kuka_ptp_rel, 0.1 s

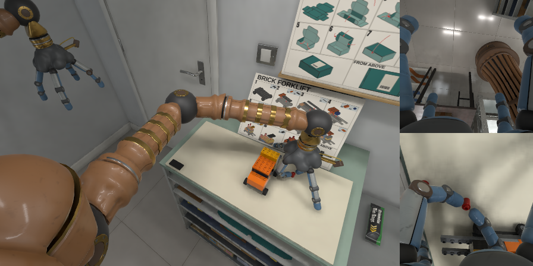R joints 31 81 95 91 99 85 -29, 263 -873 23, 1 0 -100, 6 100 0, 21, tips 0 -20 163, 146 0 158, 0 20 163, -146 0 158. L joints 3 104 -85 64 -79 100 -28, 745 -119 335, 0 0 -100, 0 -100 0, 195, tips 0 110 179, 110 0 179, 0 -110 179, -110 0 179. Torso joints 307. Base. Camera -73 -448 748, 69 -14 -71, -29 -95 -9

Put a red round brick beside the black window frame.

R: GRIP(18.8)
R: SET_thumb({thumb_x 0.0, thumb_y 2.6, thumb_z -0.1})
R: SET_middle({middle_x 0.0, middle_y -2.6, middle_z -0.1})
